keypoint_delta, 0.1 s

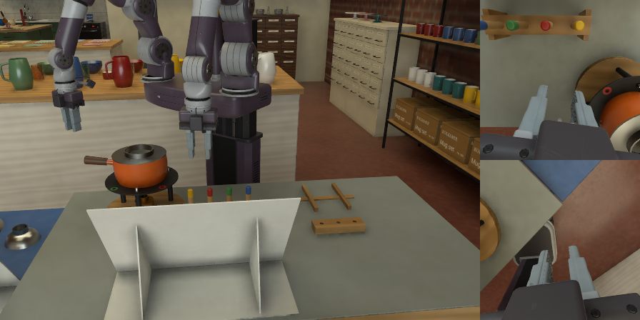R -565 407 1283, 0 100 0, -87 0 49, 25. L -110 394 999, -1 100 0, -100 -1 8, 34. Base. Camera 645, 0 38 92, 100 1 0

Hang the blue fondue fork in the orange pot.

R500500500500500500500500500 L546506473504501495504499506 B500500500
